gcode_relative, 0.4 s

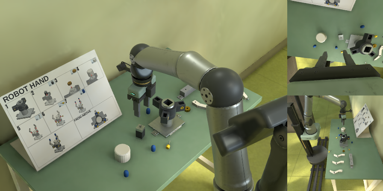R 492 -95 200, -1 1 -100, 23 -97 -1, 52. Base. Camera -166 577 1073, 53 -54 -65, -72 -70 0

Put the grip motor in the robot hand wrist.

G91 G1 X31.5 Y-23.9 Z-79.9 A-0.2 B-0.3 C3.8 S52.1
